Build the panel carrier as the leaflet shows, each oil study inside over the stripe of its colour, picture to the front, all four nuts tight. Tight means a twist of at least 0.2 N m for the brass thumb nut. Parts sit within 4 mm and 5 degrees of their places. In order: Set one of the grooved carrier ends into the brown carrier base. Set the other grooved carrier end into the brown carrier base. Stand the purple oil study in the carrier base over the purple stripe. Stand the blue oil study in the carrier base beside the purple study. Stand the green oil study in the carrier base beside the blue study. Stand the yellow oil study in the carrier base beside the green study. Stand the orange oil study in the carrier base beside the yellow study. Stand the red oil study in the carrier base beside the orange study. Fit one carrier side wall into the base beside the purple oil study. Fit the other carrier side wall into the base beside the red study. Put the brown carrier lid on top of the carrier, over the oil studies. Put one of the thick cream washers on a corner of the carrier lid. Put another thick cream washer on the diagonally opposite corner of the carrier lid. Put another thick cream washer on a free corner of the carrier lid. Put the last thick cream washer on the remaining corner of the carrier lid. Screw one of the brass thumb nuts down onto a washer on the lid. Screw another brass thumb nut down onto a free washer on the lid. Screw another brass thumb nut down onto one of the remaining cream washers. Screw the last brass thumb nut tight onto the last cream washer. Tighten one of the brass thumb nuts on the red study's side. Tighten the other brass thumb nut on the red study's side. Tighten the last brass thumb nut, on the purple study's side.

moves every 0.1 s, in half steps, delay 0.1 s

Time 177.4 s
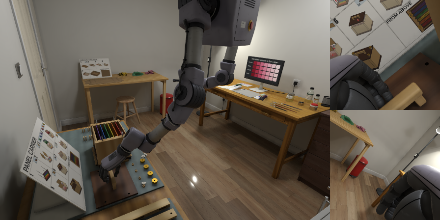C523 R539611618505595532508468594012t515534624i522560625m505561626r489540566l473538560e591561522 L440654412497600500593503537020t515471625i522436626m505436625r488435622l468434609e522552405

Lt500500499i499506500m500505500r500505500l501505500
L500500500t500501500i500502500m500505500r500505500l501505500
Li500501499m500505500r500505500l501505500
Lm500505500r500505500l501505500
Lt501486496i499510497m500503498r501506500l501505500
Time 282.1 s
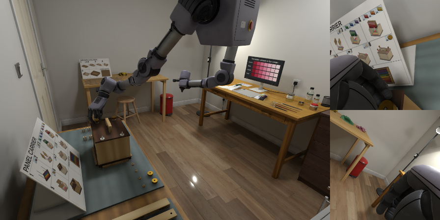C523 R539611618505595532508468594012t515534624i522560625m505561626r489540566l473538560e591561522 L401621490500600500547500588030t515476624i522431625m505431625r489460566l473462559e480541478

Lt500496500i500505500m500504500
Li499505500
Lt500496500i499506500m500504500
Lt500496500i499506500m500504500
Lt500501500i500501499m500504500
Lt500499500i500503499m500499500
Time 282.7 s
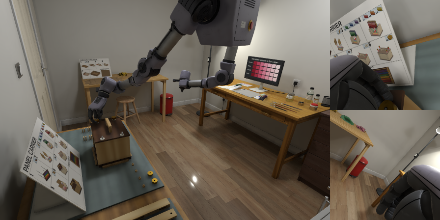C523 R539611618505595532508468594012t515534624i522560625m505561626r489540566l473538560e591561522 L401621490500600500547500588022t515473625i522436626m505436625r489460566l473462559e480541478

Lt501488497i499508498m500504498r500500499l500500499
Lt503475492i499515496m500510496r500500497l500500497
Lt504469488i499518494m500514494
Lt504469487i498519493r500500497
L500500500500512500500t504469487i498519493m500514494r500500497l500500498
L500500500500528500500l500500498
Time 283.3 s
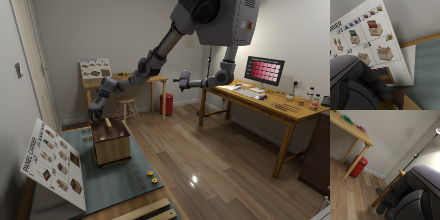C523 R539611618505595532508468594012t515534624i522560625m505561626r489540566l473538560e591561522 L401621490500600500549500587018t514470624i522437626m505437625r489460562l473462557e480541478

L500500500500544500500i498520493r500500497l500500498
L500500500500552500500r500499497l500500498
L502500499500558500500
L502500499500558500500r500499498l500499498
L502500499502556499500t505468486i498521492r500499498l500499498
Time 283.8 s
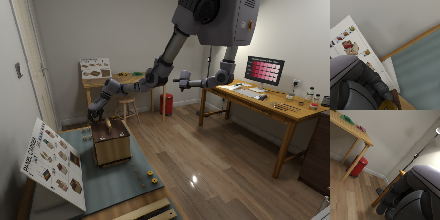C523 R539611618505595532508468594012t515534624i522560625m505561626r489540566l473538560e591561522 L401621490500600500582500557018t515470624i522437626m505437625r488459558l473462554e490551467

L500500500502558499500t505466485i498522491m500515493
L500500500500558500500r500499499l500499499
L500500500500558500500t503466485r500499499l500499499
L502500499502558499500
L501500497502558499500
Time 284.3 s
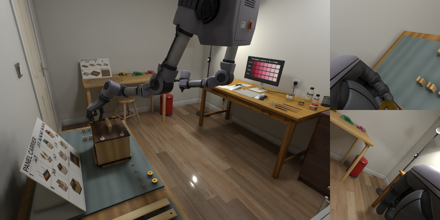C523 R539611618505595532508468594012t515534624i522560625m505561626r489540566l473538560e591561522 L401621490500600500600500500017t516470624i522437626m505438624r488457556l472460551e496557452

L499500498500556500500
L499500498500558500500
L499500498500560500500
L502500499500558500500
L500500500500544500500
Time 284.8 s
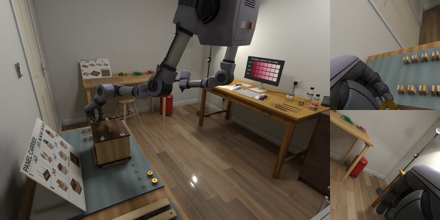C523 R539611618505595532508468594012t515534624i522560625m505561626r489540566l473538560e591561522 L401621489500600500588500453017t518470624i522437626m505439624r488457556l472460551e494556444

L500500500502530499500
L500500500502522499500t499466485m500513494
L500500500499520498500
L500498500499520498500
L500500500500520500500
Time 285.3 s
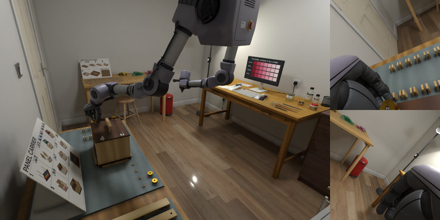C523 R539611618505595532508468594012t515534624i522560625m505561626r489540566l473538560e591561522 L401621489500600500573500432016t519470624i522437626m505439624r488457556l472460551e490554440

L500500500500520500500t498466484
L502498499500520500500
L503498501500520500500
L501500502500520500500t497467485
L500500500500494500500
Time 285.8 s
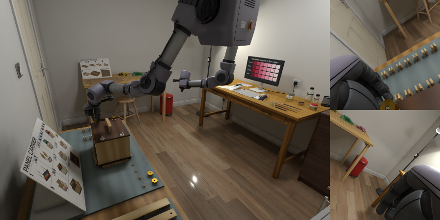C523 R539611618505595532508468594012t515534624i522560625m505561626r489540566l473538560e591562522 L401621489500600500560500420016t518469624i522437626m505439624r488457556l472460551e487552439

hold
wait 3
Lt498479492i499514495m500508496
L500498500t500496499i500502499m500502499
L500496500t500501500i500499500m500499500
L502492499500500500500
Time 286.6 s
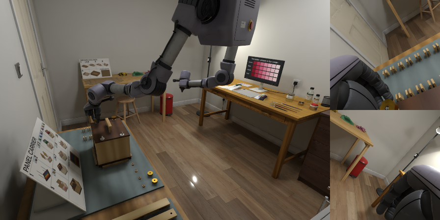C523 R539611618505595532508468594012t515534624i522560625m505561626r489540566l473538560e591561522 L401621489500600500564500423018t516470624i522436626m505438625r488457556l472460551e487553439

L507472496500494500500t499501500i500501500m500499500
L515448489500486500500i500500499
L529434477500476500500t500504500i500496500m500497500r500501501l500500501
L540430469500468500500t500506500i501493500m500493500r500502505l500501504
L553448459500466500500t499507500i501493500m500492500r500501505l501502505
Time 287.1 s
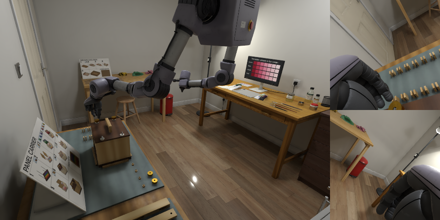C523 R539611618505595532508468594012t515534624i522560625m505561626r489540566l473538560e591561522 L404611487499600500572500430022t516472624i522434626m505436625r488457556l472460551e492554431

L564468451500464500500r500501505l501502506
L574496443501464497500r500501505
L581514439501464497500r500501505l500500503
L581526439500464500500r500501504
L579530440500466500500
